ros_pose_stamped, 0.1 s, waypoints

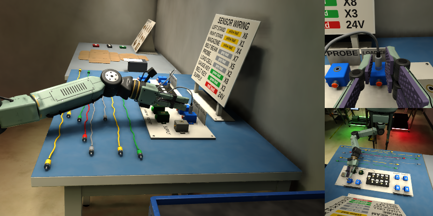R 938 -196 78, 98 -4 -22, -4 -100 -1, 20. Base. Camera 655 -1184 397, 21 92 -32, 98 -19 9
pose: {position: {x: 0.9376, y: -0.1957, z: 0.0781}, orientation: {x: 0.780, y: -0.020, z: 0.625, w: 0.009}}
gripper: {position: 0.0198}
base: {forward: 0.0000, left: 0.0000, turn_left: 0.000}

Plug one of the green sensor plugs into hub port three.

pose: {position: {x: 0.8979, y: -0.1936, z: 0.1001}, orientation: {x: 0.811, y: -0.068, z: 0.580, w: 0.040}}
base: {forward: 0.0005, left: -0.0005, turn_left: 0.000}
